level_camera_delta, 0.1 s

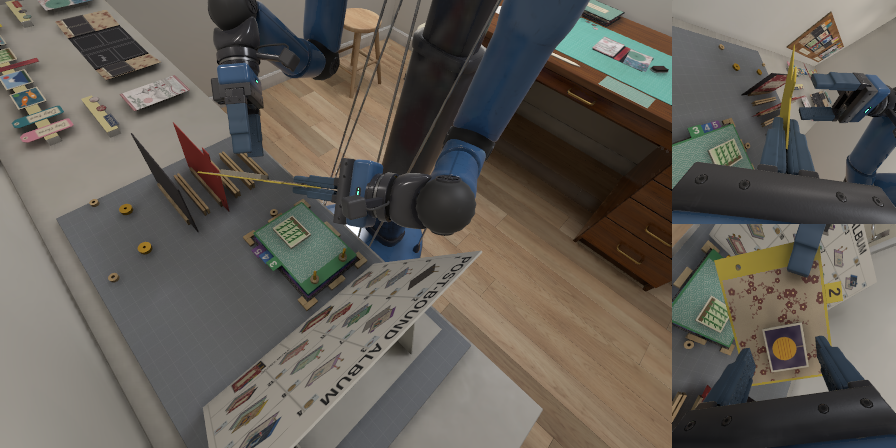R -116 406 428, 14 66 -74, -6 -74 -67, 75. L -18 412 356, -85 34 39, 8 -66 75, 6. Base. Camera 670, 7 82 57, 100 -8 0

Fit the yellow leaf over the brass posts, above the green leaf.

R500510488499500500500 L500500500500500500494 B500500500
